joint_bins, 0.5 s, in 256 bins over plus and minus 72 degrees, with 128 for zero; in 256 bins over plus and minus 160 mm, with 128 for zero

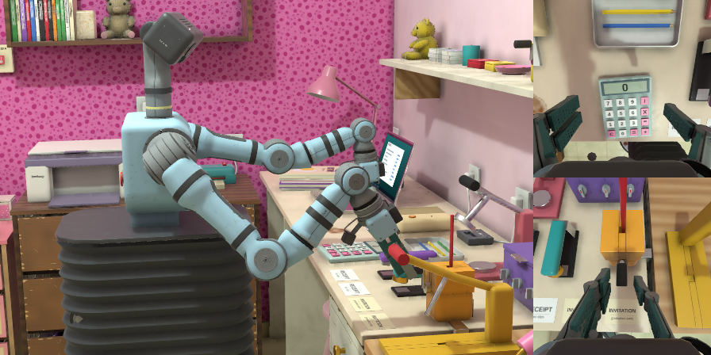R joints 38 20 101 22 -107 4, 530 -300 119, 51 2 -86, 1 -100 -2, 37. L joints 70 0 42 0 -106 0, 581 212 114, 10 0 -99, 0 -100 0, 120. Torso joints 237. Camera 38 -1960 657, 12 97 -19, 99 -12 -2

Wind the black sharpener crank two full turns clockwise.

108 147 169 141 140 151 101 128 128 127 128 128 128 255 128
